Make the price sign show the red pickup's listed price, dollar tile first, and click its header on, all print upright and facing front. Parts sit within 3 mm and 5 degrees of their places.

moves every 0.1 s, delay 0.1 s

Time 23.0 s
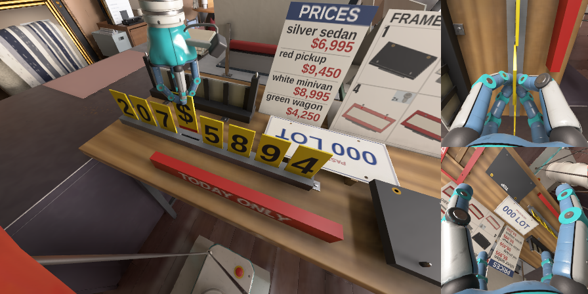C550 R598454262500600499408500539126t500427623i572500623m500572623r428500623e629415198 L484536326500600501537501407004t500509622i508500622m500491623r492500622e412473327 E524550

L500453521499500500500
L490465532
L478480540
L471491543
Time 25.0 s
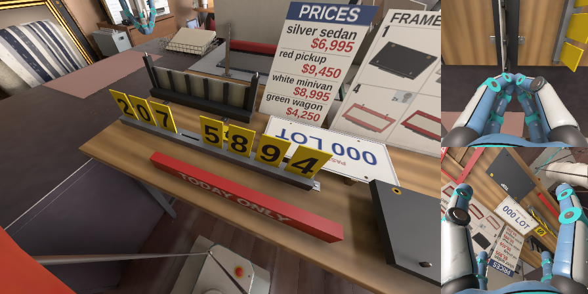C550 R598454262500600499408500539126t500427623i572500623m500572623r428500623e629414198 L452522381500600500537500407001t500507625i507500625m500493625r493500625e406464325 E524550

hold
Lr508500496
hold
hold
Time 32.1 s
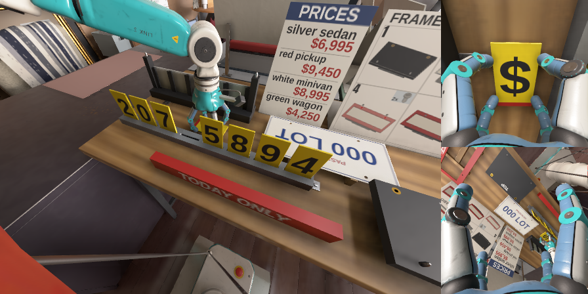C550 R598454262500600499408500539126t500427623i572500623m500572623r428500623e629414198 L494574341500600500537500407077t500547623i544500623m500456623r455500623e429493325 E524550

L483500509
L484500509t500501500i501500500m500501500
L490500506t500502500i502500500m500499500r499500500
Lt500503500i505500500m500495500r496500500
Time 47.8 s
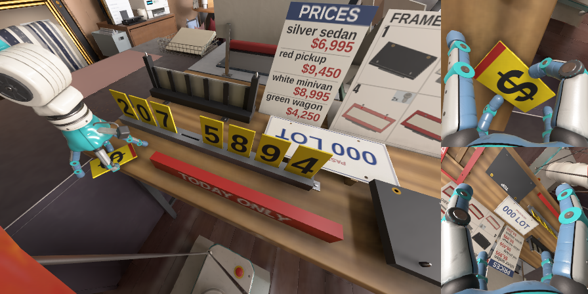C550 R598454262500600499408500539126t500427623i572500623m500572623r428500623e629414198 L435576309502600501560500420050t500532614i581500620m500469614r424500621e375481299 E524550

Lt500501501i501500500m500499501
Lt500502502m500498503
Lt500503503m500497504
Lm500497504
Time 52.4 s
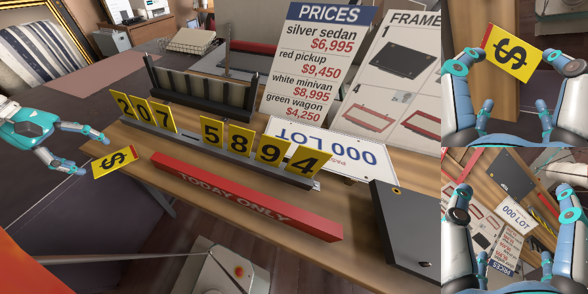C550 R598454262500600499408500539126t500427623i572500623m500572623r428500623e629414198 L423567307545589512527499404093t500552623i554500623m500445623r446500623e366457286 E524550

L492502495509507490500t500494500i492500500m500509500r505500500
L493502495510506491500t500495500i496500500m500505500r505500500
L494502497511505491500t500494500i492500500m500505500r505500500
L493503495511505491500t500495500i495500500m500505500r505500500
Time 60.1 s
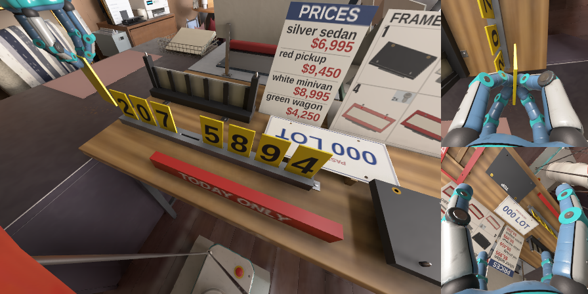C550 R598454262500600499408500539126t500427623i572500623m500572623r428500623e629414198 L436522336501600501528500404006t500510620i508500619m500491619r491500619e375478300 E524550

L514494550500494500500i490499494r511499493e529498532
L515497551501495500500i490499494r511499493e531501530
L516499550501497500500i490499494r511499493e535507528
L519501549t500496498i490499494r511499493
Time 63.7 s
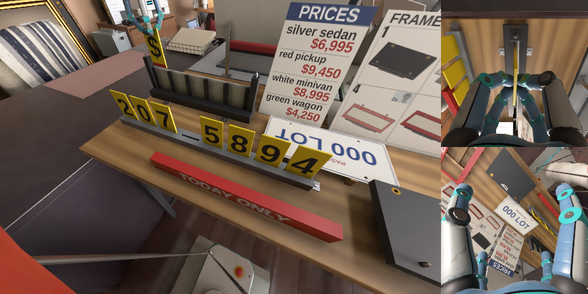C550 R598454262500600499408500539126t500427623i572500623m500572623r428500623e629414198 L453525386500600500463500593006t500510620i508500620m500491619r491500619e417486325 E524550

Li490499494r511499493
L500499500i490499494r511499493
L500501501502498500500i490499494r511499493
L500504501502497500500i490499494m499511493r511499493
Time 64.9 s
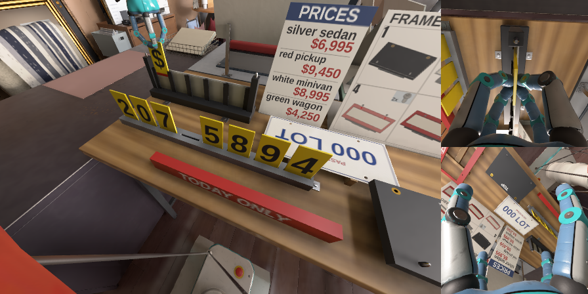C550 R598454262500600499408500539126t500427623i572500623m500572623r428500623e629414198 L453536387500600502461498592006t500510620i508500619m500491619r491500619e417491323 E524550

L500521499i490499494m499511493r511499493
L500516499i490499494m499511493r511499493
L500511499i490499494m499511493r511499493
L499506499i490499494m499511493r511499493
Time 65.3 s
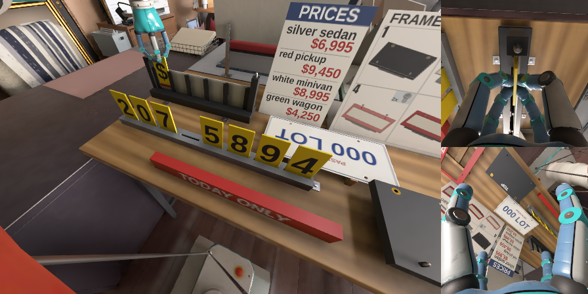C550 R598454262500600499408500539126t500427623i572500623m500572623r428500623e629414198 L453545387500600502461498592006t500510620i508500619m500491619r491500619e418494322 E524550

L499502499i490499494m499511493r511499493
Li490499494m499511493r511499493
Li490499494m499511493r511499493
Li490499494m499511493r511499493
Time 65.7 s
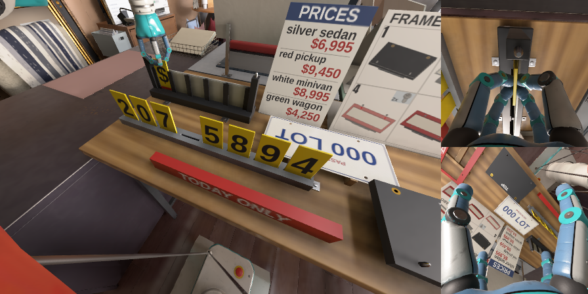C550 R598454262500600499408500539126t500427623i572500623m500572623r428500623e629414198 L453546387500600502461498592006t500510620i508500619m500491619r491500619e418495322 E524550

Li490499494m499511493r511499493
Li490499494m499511493r511499493
Li490499494m499511493r511499493
Li490499494m499511493r511499493
Li490499494m499511493r511499493
Li490499494m499511493r511499493
Li490499494m499511493r511499493
Li491499495m499510494r510499494
Lt500498499i496499498m500505498r505499498
L500498499t500501500i501500500m500499500r499500500
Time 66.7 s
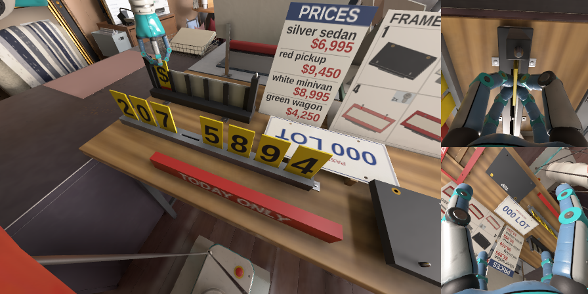C550 R598454262500600499408500539126t500427623i572500623m500572623r428500623e629414198 L453546387500600502461498592006t500510620i508500620m500491619r491500619e418495322 E524550

L500489499t500502500i502500500m500498500r498500500
L500477499499501500500t500503500i503500500m500497500r497500500
L503471496498506500500t500503500i503500500m500497500r497500500
L507472492498511500500
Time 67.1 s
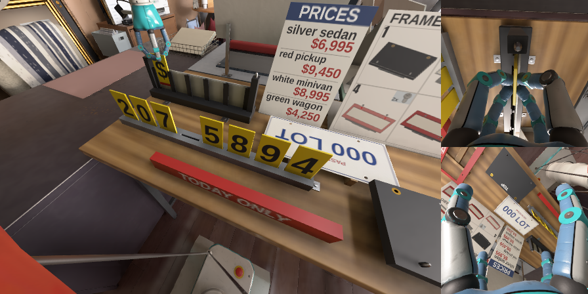C550 R598454262500600499408500539126t500427623i572500623m500572623r428500623e629414198 L454539386500600501464499593012t500513620i511500620m500488619r488500620e417492323 E524550

L511481487499515500500m500499500r498500500
L515491484500517500500t500501500i503500500m500499500
L516498482500518500500t500504502i505500502m500496502r496500502
L516500482500519500500t500505502i506500503m500494503r495500503
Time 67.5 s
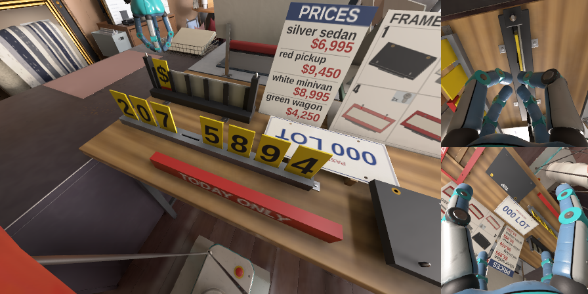C550 R598454262500600499408500539126t500427623i572500623m500572623r428500623e629414198 L460534380500600500488500599016t500515621i514500620m500486620r485500620e416491323 E524550

L516500482500519500500i506500503m500494503r495500503
L516499482500519500500t500503501m500495502r496500502
L516499482499519500500i503500501
L516499482499518500500e499498501
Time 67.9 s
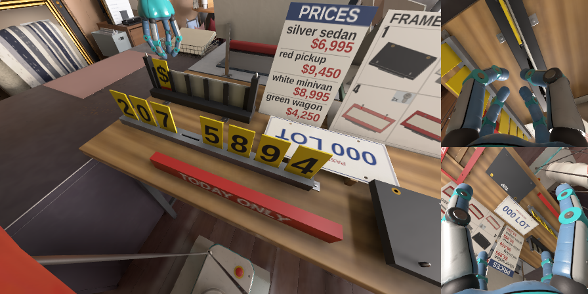C550 R598454262500600499408500539126t500427623i572500623m500572623r428500623e629414198 L467534372500600500517500599026t500520623i520500623m500480623r480500623e415493322 E524550

L517499481500519500500r499500500
L516499482500519499500r499500500
L516499482500519499500
L516500482500519500500
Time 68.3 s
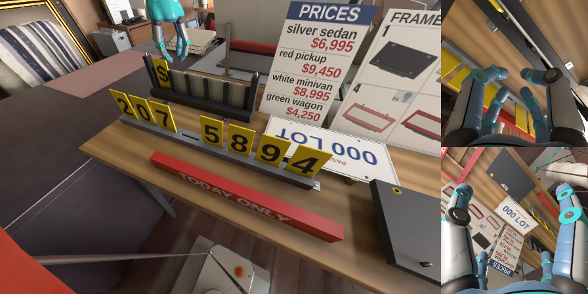C550 R598454262500600499408500539126t500427623i572500623m500572623r428500623e629414198 L474534364500600500544500590027t500520623i520500623m500480623r479500623e416492323 E524550

L517499482500519500500
L516499482500518500500t500501500e503494503
L516499482500519500500e503492504
L516499482499519500500
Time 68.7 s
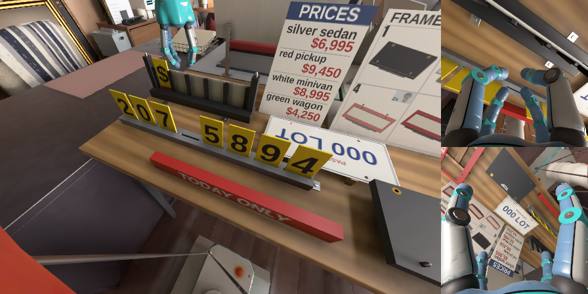C550 R598454262500600499408500539126t500427623i572500623m500572623r428500623e629414198 L481535357500600501568500573028t500521623i520500623m500480623r479500623e417490324 E524550

L516500481499518500500
L516499482500519499500
L517499482500519499500
L517499482500518500500
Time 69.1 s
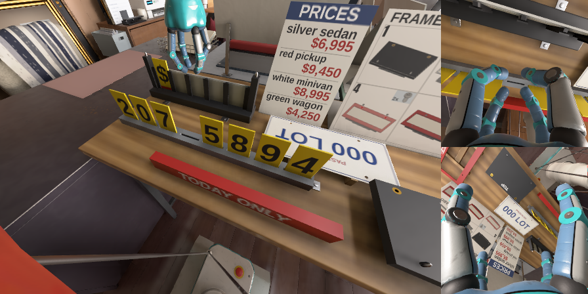C550 R598454262500600499408500539126t500427623i572500623m500572623r428500623e629414198 L489535349500600500586500551028t500521623i520500623m500480623r479500623e421491325 E524550

L516499482500519500500
L516499482500519500500
L516499482500518500500
L516499482500519500500
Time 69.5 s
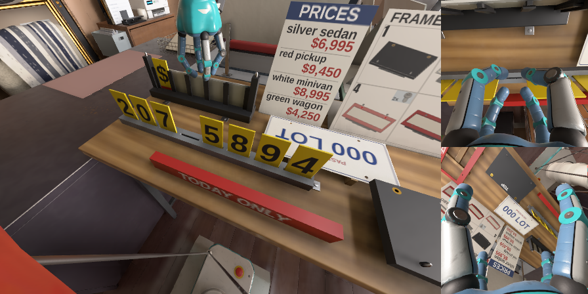C550 R598454262500600499408500539126t500427623i572500623m500572623r428500623e629414198 L496535342500600500597500525028t500521623i520500623m500480623r479500623e426491325 E524550

L516499481500519500500
L516499482500518500500
L516499482500519500500
L516500482499519500500
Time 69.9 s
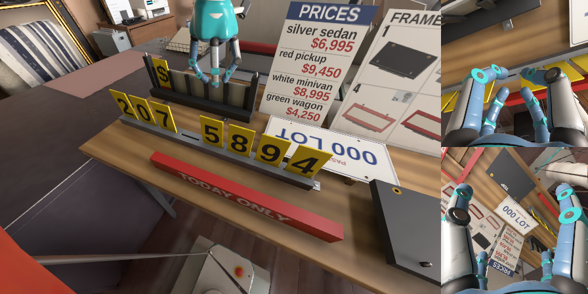C550 R598454262500600499408500539126t500427623i572500623m500572623r428500623e629414198 L503535334500600500600500497028t500521623i520500623m500480623r479500623e431491326 E524550

L517499481499519500500
L517499482500519500500
L516499482500519499500
L516499482500519499500
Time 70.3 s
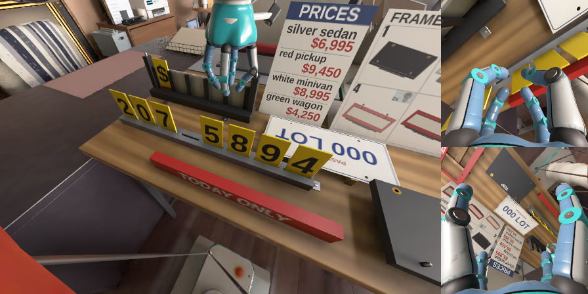C550 R598454262500600499408500539126t500427623i572500623m500572623r428500623e629414198 L510535326500600500595500468028t500521623i520500623m500480623r479500623e438491326 E524550

L516500482500518500500
L516500481500518500500
L516499482500519500500
L516499482500519500500
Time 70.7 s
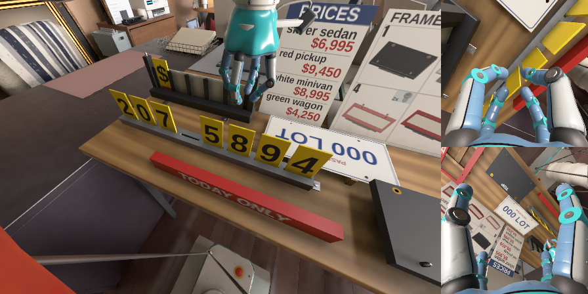C550 R598454262500600499408500539126t500427623i572500623m500572623r428500623e629414198 L517536318500600500582500443028t500521623i520500623m500480623r479500623e446490326 E524550

L516499482500519500500e518502496
L516499482500518500500
L516499482500518500500
L516499482500519500500
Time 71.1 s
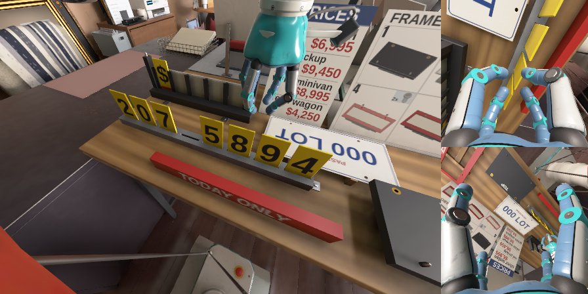C550 R598454262500600499408500539126t500427623i572500623m500572623r428500623e629414198 L525536311500600500563500422028t500521623i520500623m500480623r479500623e454490324 E524550

L516500481500519500500
L516502482500518499500
L513510486500515499500
L507520491500509500500
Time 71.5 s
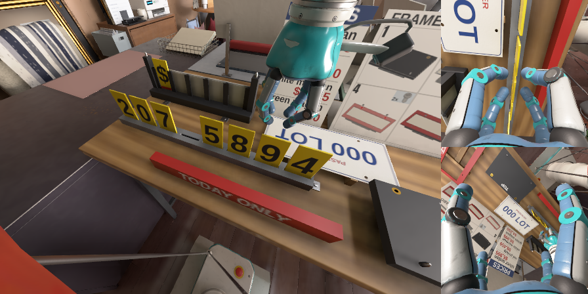C550 R598454262500600499408500539126t500427623i572500623m500572623r428500623e629414198 L531538304500600500540500408028t500521623i520500623m500480623r479500623e461490322 E524550

L503518496
L500507499500501500500
L500500499
hold
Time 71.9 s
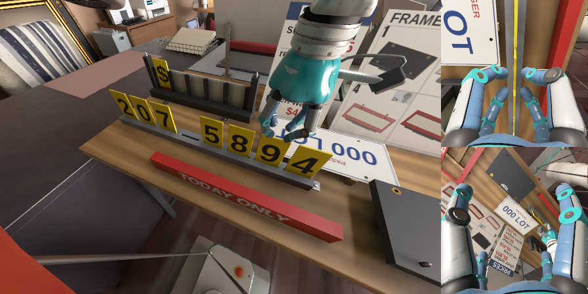C550 R598454262500600499408500539126t500427623i572500623m500572623r428500623e629414198 L532543303500600500537500407028t500521623i520500623m500480623r479500623e462492321 E524550

Lt500499500i498500500m500501500r501500500
L500504499i497500499m500502500r503500499
L500510499t500500501i499500500m500500501r501500500
L500514499t500496500i495500500m500504500r505500500
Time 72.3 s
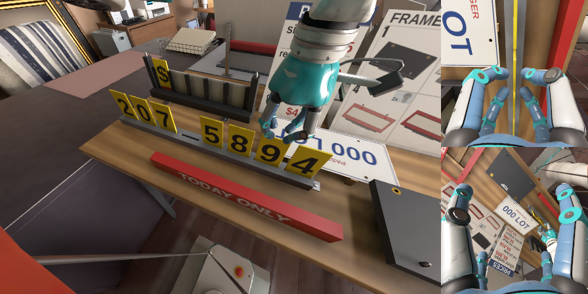C550 R598454262500600499408500539126t500427623i572500623m500572623r428500623e629414198 L532546303500600500537500407027t500521623i519500623m500481623r481500623e462493321 E524550

L499515499t500495500m500504500
L499511499t500495500i495500500m500505500
Lt500495500i495500500m500505500r505500500
L500501499t500495500i495500500m500505500r505500500
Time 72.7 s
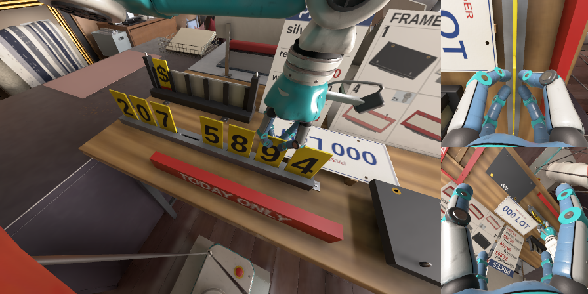C550 R598454262500600499408500539126t500427623i572500623m500572623r428500623e629414198 L532551302500600500537500407017t500515623i514500623m500485623r485500623e462495320 E524550

Lt500495500i495500500m500505500r505500500
Lt500495500i494500500m500505500r505500500
Lt500495500i494500500m500505500r505500500
Lt500500499i499500500
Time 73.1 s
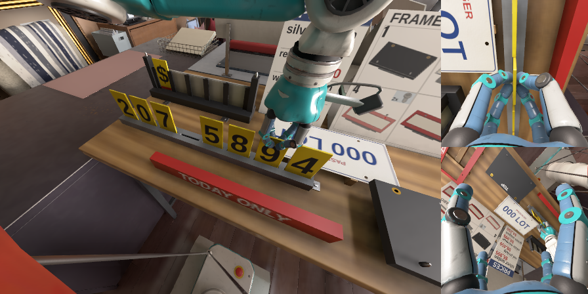C550 R598454262500600499408500539126t500427623i572500623m500572623r428500623e629414198 L532551302500600500537500407008t500510624i510500625m500489624r489500624e462495320 E524550

Lt500495497i492500495m500507496r507500496
Lt500490494i485500490m500514491r514500491
L500490500t500486492i479500486m500520487r519500487
L500477500i481500487
L501465502m500518489e502487505
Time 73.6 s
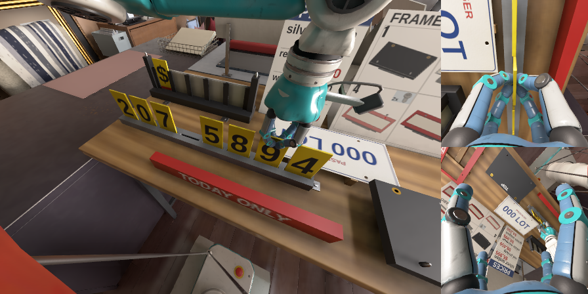C550 R598454262500600499408500539126t500427623i572500623m500572623r428500623e629414198 L532548303500600500537500407004t500509622i508500623m500491623r491500623e462493321 E524550

L502457505
L503452511i482500488
L502451518e501464512
L491461525e489466514
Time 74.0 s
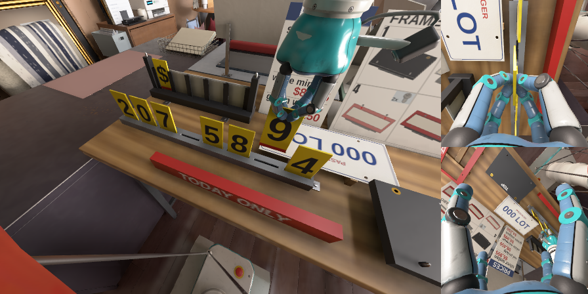C550 R598454262500600499408500539126t500427623i572500623m500572623r428500623e629414198 L533530306500600500537500407004t500509622i508500623m500492623r491500622e463482325 E524550

L477474532
L467486536
L462495536
L461499536
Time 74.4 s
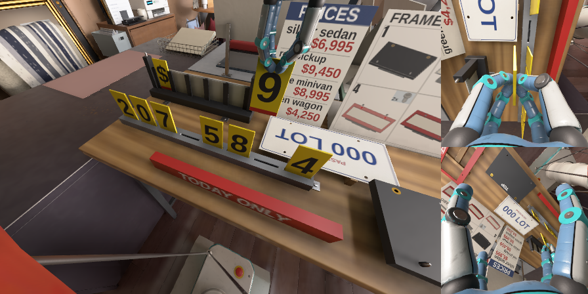C550 R598454262500600499408500539126t500427623i572500623m500572623r428500623e629414198 L523520321500600500537500407004t500509622i508500623m500492623r491500622e449475330 E524550

L462499536
L461500536
L461499535
L460499536
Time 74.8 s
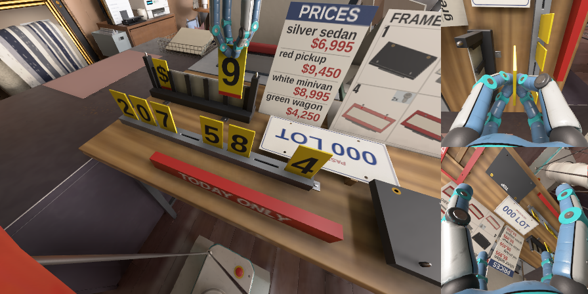C550 R598454262500600499408500539126t500427623i572500623m500572623r428500623e629414198 L506521337500600500537500407004t500509622i508500623m500492623r491500622e432474331 E524550

L461499536
L461499536
L462499536
L461499536
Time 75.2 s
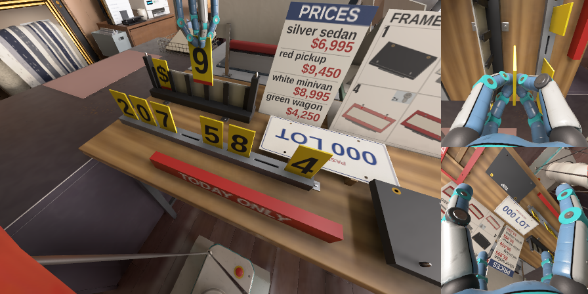C550 R598454262500600499408500539126t500427623i572500623m500572623r428500623e629414198 L489521353500600500537500407004t500509622i508500623m500492623r491500622e419471329 E524550

L461499536
L463499536
L465501537
L476504535
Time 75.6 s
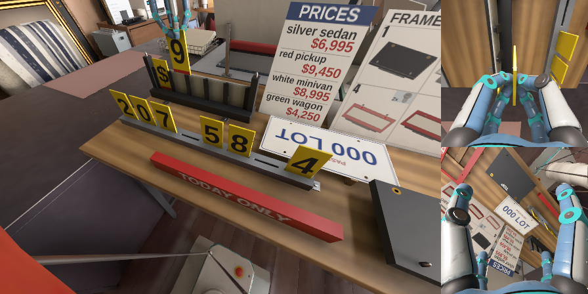C550 R598454262500600499408500539126t500427623i572500623m500572623r428500623e629414198 L473521369500600500537500407004t500509622i508500623m500492623r491500622e413469328 E524550

L491507530
L500506518
L502501506
hold
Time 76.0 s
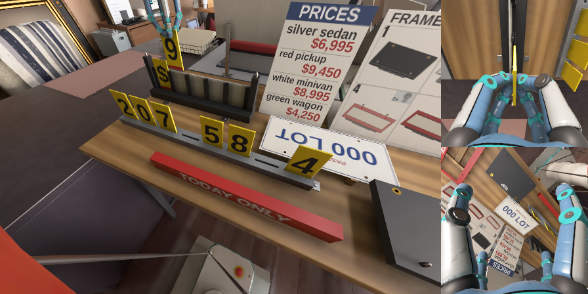C550 R598454262500600499408500539126t500427623i572500623m500572623r428500623e629414197 L468524380500600500537500407004t500509622i508500623m500492623r491500622e417470329 E524550

L500498499
Li482501489r518501489
hold
L500499499i482501489r518501489
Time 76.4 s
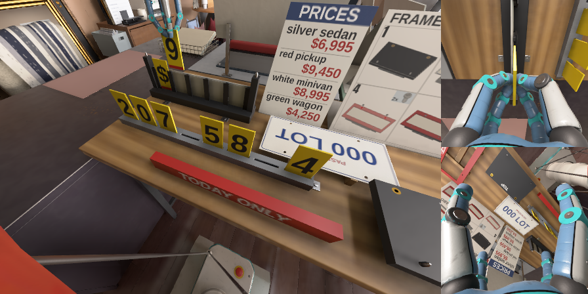C550 R598454262500600499408500539126t500427623i572500623m500572623r428500623e629414198 L469524380500600500537500407004t500509622i508500623m500492623r492500622e417470329 E524550

L500500499i482501489r518501489
L501503499i482501489r518501489
L502505499i482501488m500517488r518501488
L501506499i482501488r518501488
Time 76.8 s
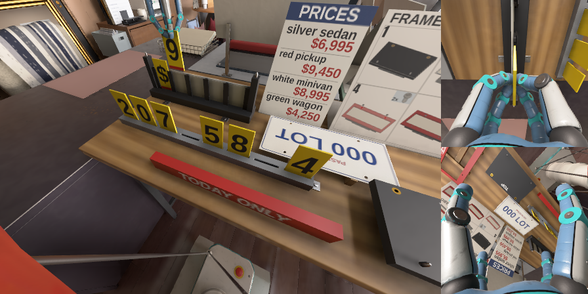C550 R598454262500600499408500539126t500427623i572500623m500572623r428500623e629414198 L469525380500600500537500407004t500509622i508500623m500492623r492500622e418471329 E524550

L500505499i482501488r518501488
L499506499i482501489m500517489r517501489
L500510499i482501489r517501489
L500515499i482501489r517501489
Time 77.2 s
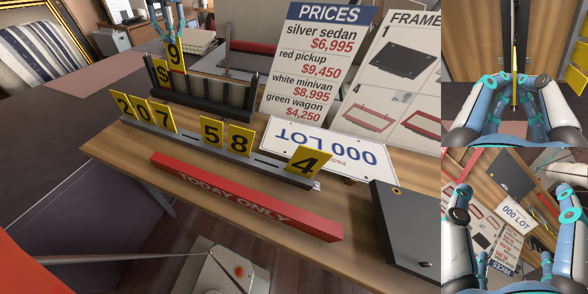C550 R598454262500600499408500539126t500427623i572500623m500572623r428500623e629414198 L469529380500600500537500407004t500509622i508500623m500492622r492500622e418473329 E524550

L499520499i482501489r517501489
L499523499i482501489r517501489
L500523499i482501488r518501488
L500520499i482501488r518501488
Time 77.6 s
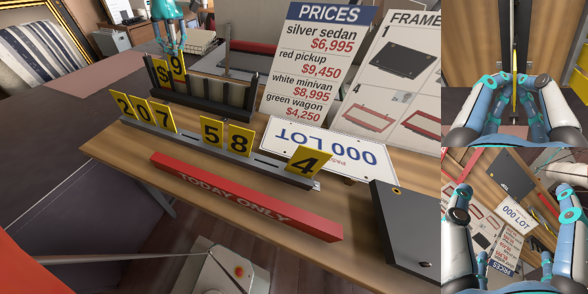C550 R598454262500600499408500539126t500427623i572500623m500572623r428500623e629414198 L469538380500600500537500407004t500509622i508500623m500492622r492500622e419478328 E524550

L500517499i482502488r518502488
L499512499i482502489r517502488
L499506499i482502489r517502488
Li482502489r518502488
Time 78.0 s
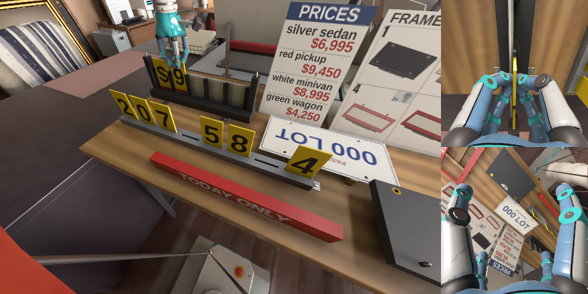C550 R598454262500600499408500539126t500427623i572500623m500572623r428500623e629414198 L469545379500600500537500407004t500509622i508500623m500492622r492500622e420480328 E524550

L500499500i482502489r518502489
Li482502489r518502489
Li482502489r517502489
Lt500492495i488501493m500511493r512501493
Lt500498499i497500499m500503499r503500499
Lt500501500i501500500m500499500r499500500
Lt500502500i502500500m500498500r498500500
Lt500503500i503500500m500497500r497500500
Lt500505500i507500500m500495500r495500500
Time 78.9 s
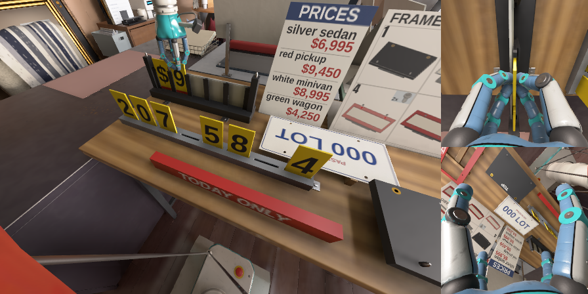C550 R598454262500600499408500539126t500427623i572500623m500572623r428500623e629414198 L470546380500600500537500407009t500511623i511500623m500489623r489500623e420480328 E524550

Lt500507500i508500500m500493500r493500500
hold
hold
Li501500500
